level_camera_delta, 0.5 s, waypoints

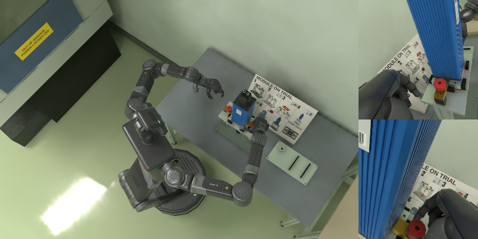R 249 1761 662, -18 94 28, 53 -14 83, 14, tips 3 25 122, 18 63 125, 7 45 63, -10 43 56, -22 42 50. L 40 1717 828, 17 94 -30, -98 16 -7, 30, tips 15 -15 124, 15 -78 125, 6 -43 74, -10 -40 66, -22 -39 59. Base. Camera 2026, -10 92 37, 99 10 0

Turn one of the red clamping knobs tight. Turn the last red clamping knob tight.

R504501501502502500501t500498500i500502500m500500500r500499501l500500500 L501500500500500500501t500500500i500499500m500500500r500500500l501500499 B500500500
